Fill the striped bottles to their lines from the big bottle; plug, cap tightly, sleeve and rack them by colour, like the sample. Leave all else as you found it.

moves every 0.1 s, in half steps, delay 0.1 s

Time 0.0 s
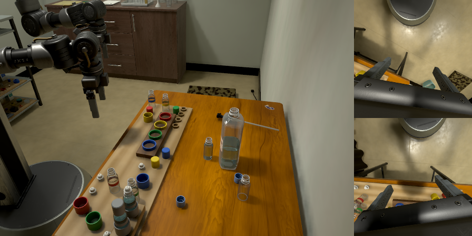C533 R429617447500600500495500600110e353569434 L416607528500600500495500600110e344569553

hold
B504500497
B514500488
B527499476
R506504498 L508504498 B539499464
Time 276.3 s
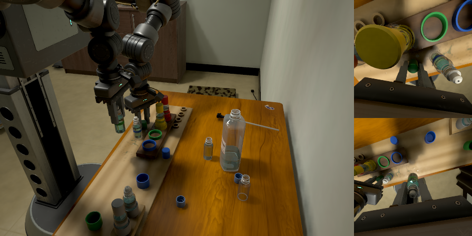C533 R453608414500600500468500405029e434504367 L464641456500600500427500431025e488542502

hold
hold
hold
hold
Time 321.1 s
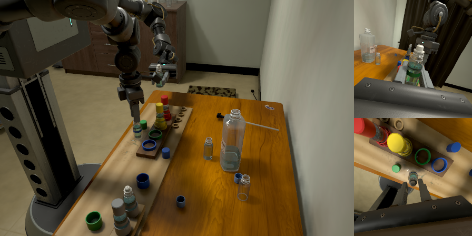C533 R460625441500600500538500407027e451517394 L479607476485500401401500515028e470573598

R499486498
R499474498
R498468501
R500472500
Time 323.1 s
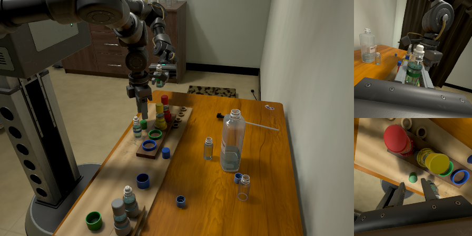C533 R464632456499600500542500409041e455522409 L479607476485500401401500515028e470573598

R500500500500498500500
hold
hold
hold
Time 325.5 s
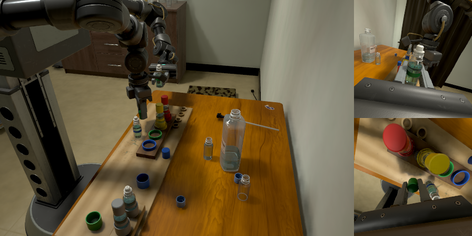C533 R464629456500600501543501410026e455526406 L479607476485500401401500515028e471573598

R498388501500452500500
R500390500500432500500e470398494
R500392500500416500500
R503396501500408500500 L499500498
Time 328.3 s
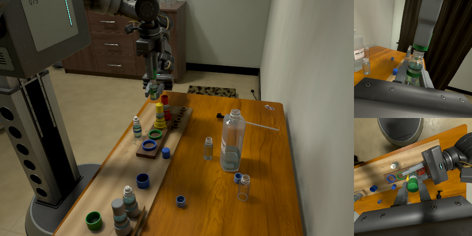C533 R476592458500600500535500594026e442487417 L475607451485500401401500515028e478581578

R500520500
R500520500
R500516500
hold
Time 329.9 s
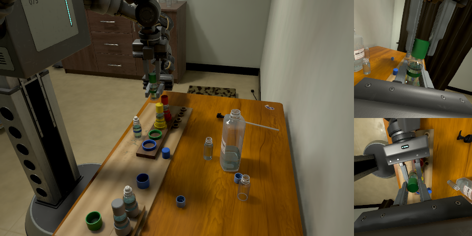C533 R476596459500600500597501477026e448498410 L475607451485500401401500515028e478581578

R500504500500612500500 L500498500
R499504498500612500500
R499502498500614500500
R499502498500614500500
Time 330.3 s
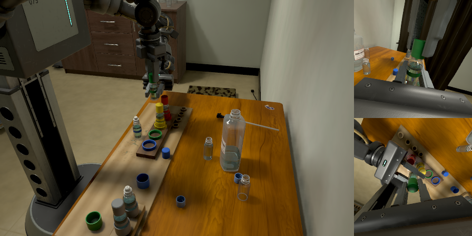C533 R476596459500600501553501415026e449503408 L475607451485500401401500515028e478581578

R500502500498614501500e507520495
R500504500498614501500e501502504
R500504500498614501500
R497502499498614501500e502506499
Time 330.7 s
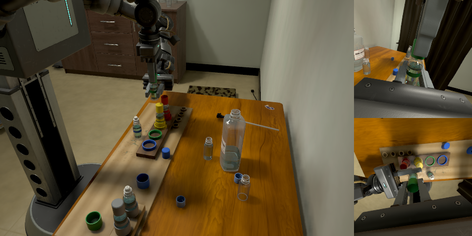C533 R476596459500600501478501402026e450506406 L475607451485500401401500515028e478581578

R497502499500614500500e499498503
R497502499500612500500
R497502499500614500500e500496504
R498502501501614502500e501500502
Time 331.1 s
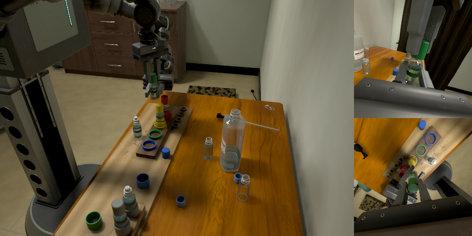C533 R476596458501600500416501446026e450506406 L475607451485500401401500515028e478582578

R500502500501614502500e501502502
R498502501501614502500e501502504
R497502499501614502500
R497500499500614500500e499496503
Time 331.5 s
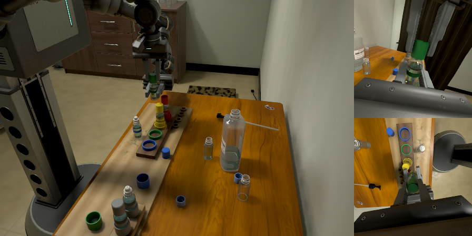C533 R476596458500600500401500511026e450506406 L475607451485500401401500515028e478581578

R498502501501614502500e500498504
R498500501501610502500
R498500501501600502500e503508497
R500502500500584500500e500498500
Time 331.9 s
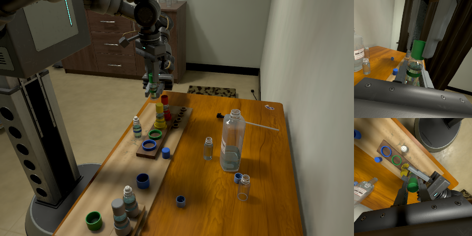C533 R476596458500600500437500578026e451506406 L475607451485500401401500515028e478581578

R500502500500552500500
hold
R498500501
hold
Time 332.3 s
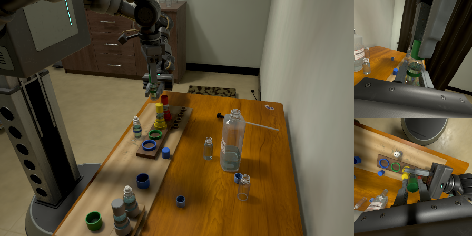C533 R476596459500600500472500596026e451506407 L475607451485500401401500515028e478581578

hold
R500500500500500500510
hold
hold
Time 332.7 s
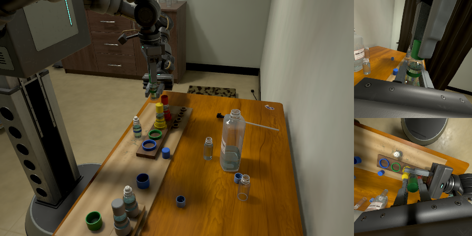C533 R476596458500600500472500596026e451506407 L475607451485500401401500515028e478581578

hold
R499500498502482499500
R497500499502450499500
R500500500500418500500e492478507
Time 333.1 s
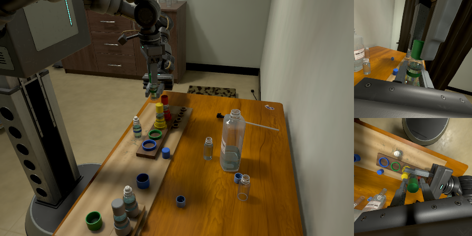C533 R476597458500600500465500594036e451506406 L475607451485500401401500515028e478581578

R500500500498396501500
R500498500500386500500
R498498501500380500500
R499500498500380500500e490472514
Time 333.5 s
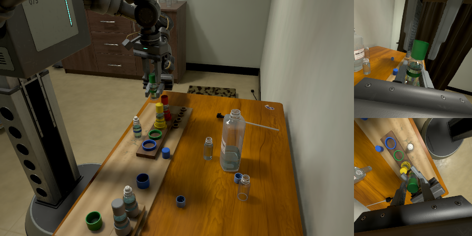C533 R476597459500600500412500547036e449502408 L475607451485500401401500515028e478581578

R500500500500380500500
R500500500500382500500
R501500502500382500500
R500500500500380500500e488472519
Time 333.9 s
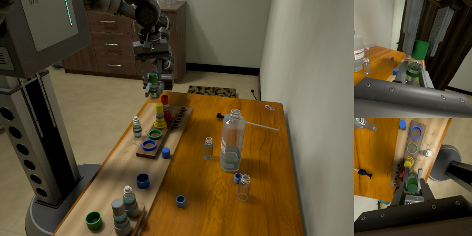C533 R476597458500600500406500467036e447497411 L475607451485500401401500515028e478581578

R499500498500380500500
R499500498499382498500
R498500501502380499500
R500498500502380499500e494490507
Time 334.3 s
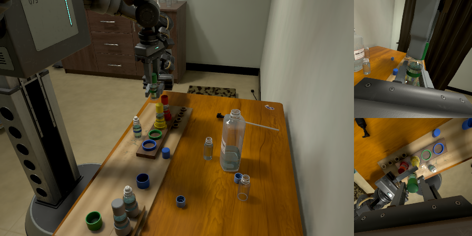C533 R476597458500600500461500408036e445492415 L475607451485500401401500515028e478581578

R500498500500382500500e498496501
R500500500500382500500e500502500
R500500500500380500500e503504497
R500500500500380500500
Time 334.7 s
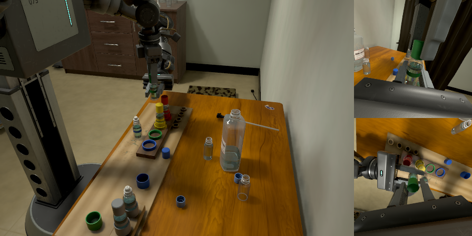C533 R476597458500600500541500409036e445491416 L475607451485500401401500515028e478581578

R500500500500380500500e501502497
R498500501500380500500
R500500500500382500500e500502496
R500500500500380500500
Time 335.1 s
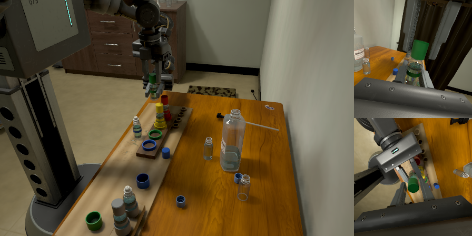C533 R476597459500600500595500469036e445491416 L475607451485500401401500515028e478581578

R500502500500382500500e502506495
R499500498500390500500
R500500500500408500500e502504493
R500498500500434500474
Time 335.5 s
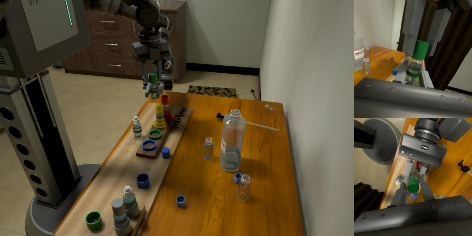C533 R476597458500600500590500545036e445491416 L475607451485500401401500515028e478581578

R498500501500466500500e505508492
hold
hold
R499500498500520500500
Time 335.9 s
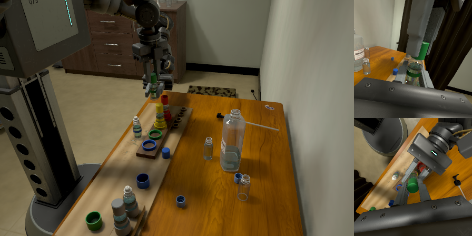C533 R476597459500600500577500563025e445492415 L475607451485500401401500515028e478581578

R500500500500552500500
R500500500500582500500
R500500500500602500500
R499500498500612500500
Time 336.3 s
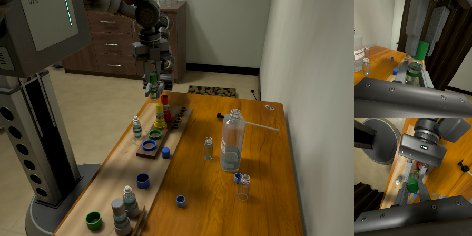C533 R476597459500600500596500528025e446494413 L475607451485500401401500515028e478581578

R499500498500616500500e508520486
R499500498500616500500
R498500501500618500500
R498500501500616500500
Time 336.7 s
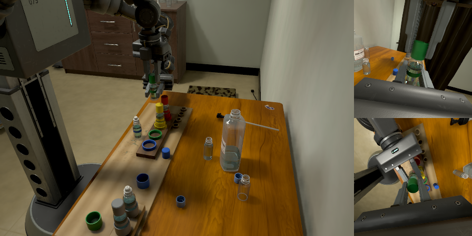C533 R476597458500600500587500451025e448499410 L475607451485500401401500515028e478581578

R500500500500616500500
R499500498500616500500
R497500499500618500500
R497498499500618500500e506518493
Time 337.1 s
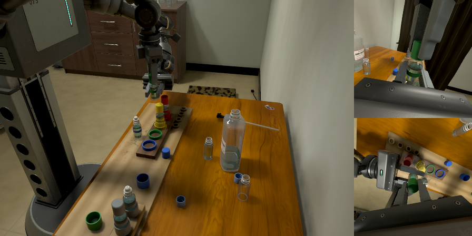C533 R476597458500600500525500403025e450504407 L475607451485500401401501515028e478581578

R498498501500618500500e501502502
R498498501500616500500e499496503
R498498501500616500500e499498503
R500498500500616500500e499496503
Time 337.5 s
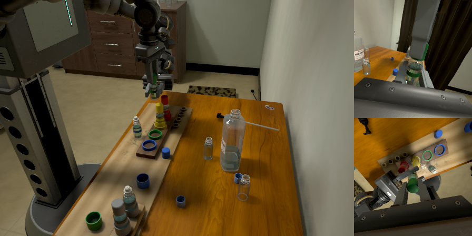C533 R476597458500600500447501415025e450506406 L475607451485500401401501515028e478581578

R500498500501618502500
R500498500500618500500e500496504
R498498501500616500500
R498498501498612501500e501500502
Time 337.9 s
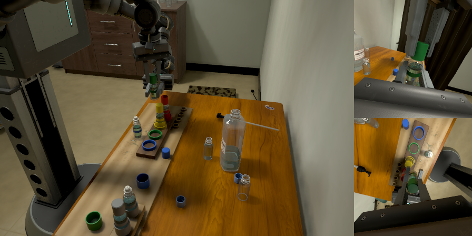C533 R476597458500600501404500471025e451507406 L475607451485500401401500515028e478581578

R498498501501604502500e499494503
R500498500501592502500
R499498498500584500500
R500498500500562500500
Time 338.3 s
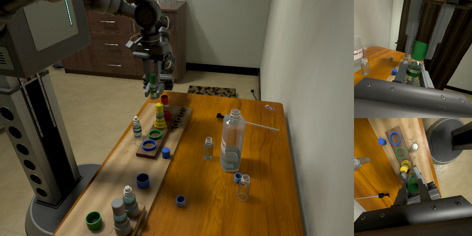C533 R476597459500600500411500545025e451506406 L475607451483500401401500517030e479581578

R500498500500534500500
hold
hold
R498498501500524500500e495484504
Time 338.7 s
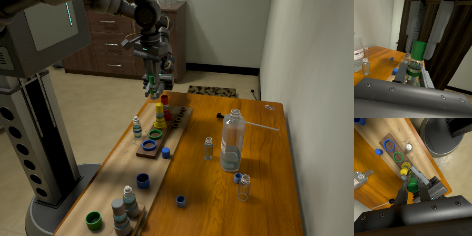C533 R476597458500600500422500563025e451508406 L475607451484500401401500516029e478581578

R498498501500546500500e494480507
R498498501500558500500
R498498501501558502500
R500498500501558502500
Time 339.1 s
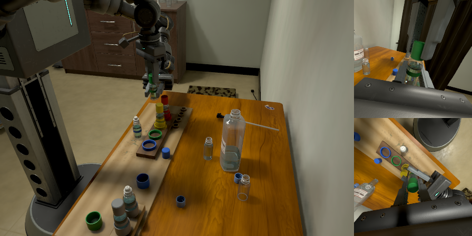C533 R476597459501600500440500580025e451506407 L475607451485500401401500515029e478581578

R499498498500558500500
R500498500500540500500
R498498501
hold
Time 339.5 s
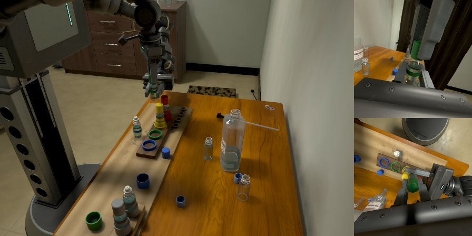C533 R476597458500600500471500596025e451509406 L475607451484500401401500516029e479581578

hold
hold
L502500499500498500523
hold
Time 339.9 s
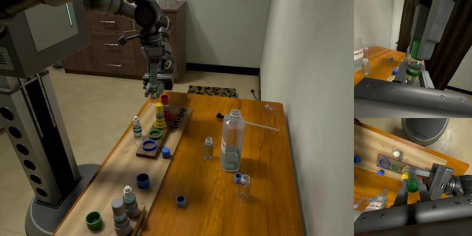C533 R476597458500600500471500596025e451509406 L475607451484500401401500516029e478581578

hold
hold
hold
hold
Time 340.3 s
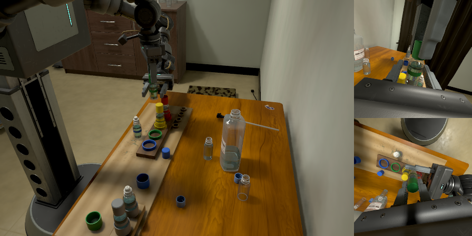C533 R476597459500600500472500596025e451509406 L475607451485500401401500515052e478581578

R499494496500496500500 L500500504
R496486489500492500500 L501500515
R490478467500482500500 L504500533
R482474441500472500500e477470440 L507500553
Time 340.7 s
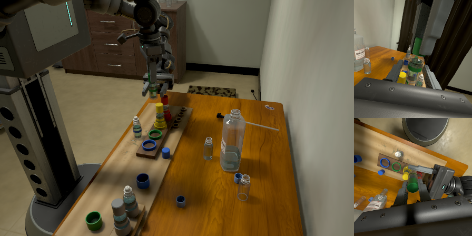C533 R475595457500600500468500595025e451508405 L475607453485500401401500515052e478581579

R473478416500464500500e470470420 L510500567
R466488399500460500500e463478407 L510500571
R465498389500456500500e458486398 L508500561
R464502387501456502500e452490401 L505500543
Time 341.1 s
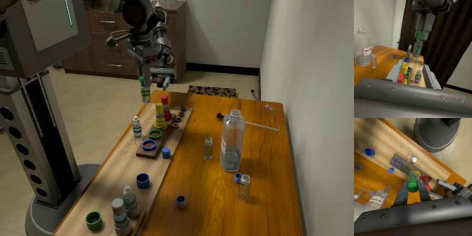C533 R471592443501600500448500586025e445503390 L477607465485500401401500515052e475577589

R465500385500456500500 L505498524
R463500386498456501500 L502500510
R464500387498456501500
R465500389498456501500
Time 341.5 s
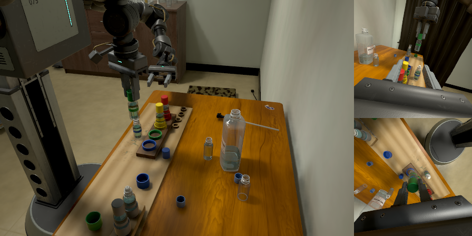C533 R463592417500600500422500563025e434502370 L478607471485500401401500515052e472575594

R467498389500456500500e427500419
R464498387500456500500e422502423
R464502387500458500500e420504430
R464506387498456501500
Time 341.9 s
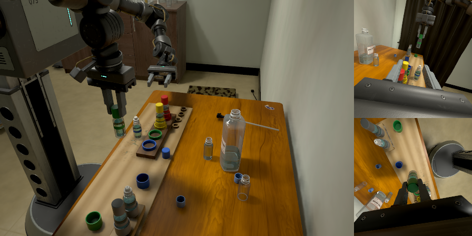C533 R456592395500600501407500537025e420502353 L478607471485500401401500515052e472575594

R466518393498456501500
R469534401498456501500
R472552408500456500500
R473566410499456498500
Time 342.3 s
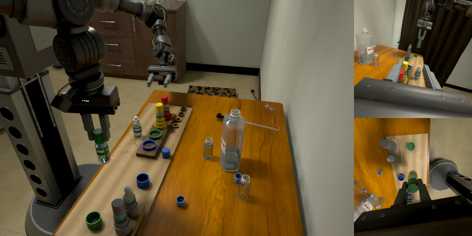C533 R449597373500600500400500507025e405506340 L478607471485500401401500515052e472575594

R475572416499456498500e452544464
R476570424500458500500
R481560439498464501500
R487546460497476499500
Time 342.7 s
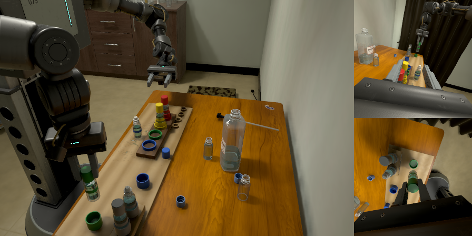C533 R444611357500600501402500478025e395515333 L478607471485500401401500515052e472575594

R494528479499486498500
hold
R499500498500498500500
hold
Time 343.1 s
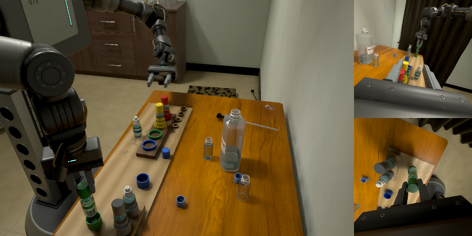C533 R443616353500600500405500469025e393520331 L478607471485500401401500515052e472575594

hold
hold
R502506499
R502512499
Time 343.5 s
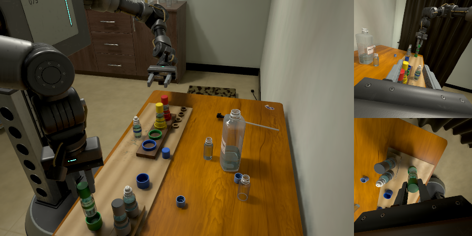C533 R443616353500600500405500469025e393520331 L478607471485500401401500515052e472575594

R504520499e503526497
R504526499
R501530497
R499530498
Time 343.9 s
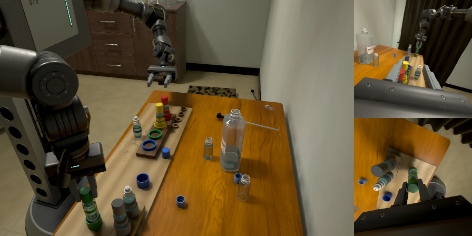C533 R444620353500600500405500469025e394523331 L478607471485500401401500515052e472575594

R500530500
R501534502
R500530500
R500522500
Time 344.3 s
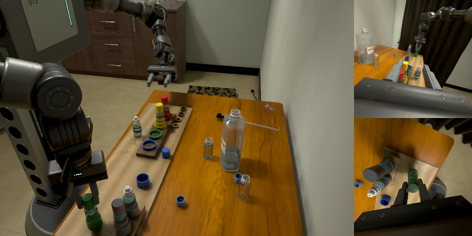C533 R444626352500600500405500469025e395527331 L478607471485500401401500515052e472575594

R500512500
hold
L501500497
hold
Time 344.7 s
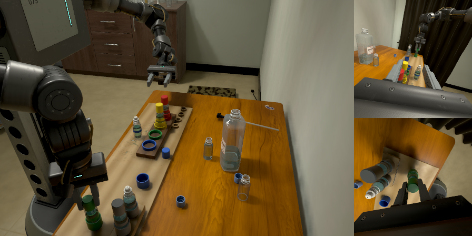C533 R444627352500600500405500469025e396528331 L478607471485500401401500515052e472575594

hold
R504508511500496500500
R510502526500490500500
R520488554502482499500
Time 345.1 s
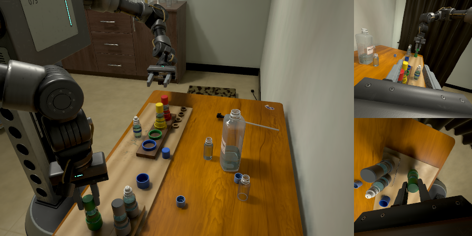C533 R444626353500600498405499468025e396528331 L478607471485500401401500515052e473575594

R529476577504476499500
R536462589502472499500
R537458593500468500500
R538460597500468500500
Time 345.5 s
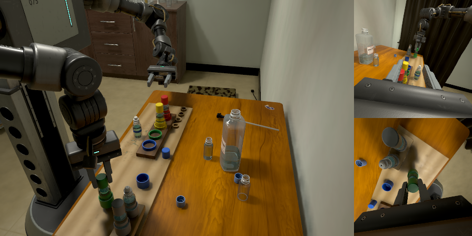C533 R450621368500600500412500452025e405525335 L478607471485500401401500515052e472575594

R538466597500468500500
R537476599501468502500
R537484599501468502500
R540492600500468500500e576488572
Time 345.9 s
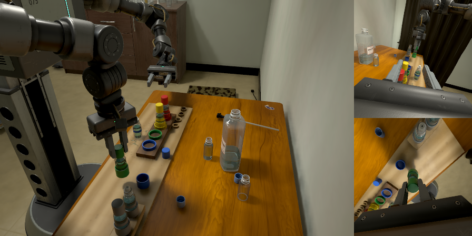C533 R458615388500600500425500434025e419520345 L478607471485500401401500515052e472575594

R541496602502468499500e574494577
R541500602502468499500e568496579
R541502602502470499500e563498581
R540500600499470498500
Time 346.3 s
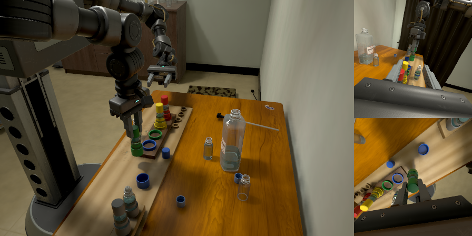C533 R465615406500600500440500420025e434519361 L478607471485500401401500515052e472575594

R540498600499468498500
R538498597500470500500
R536498589500472500500
R525500567500480500500
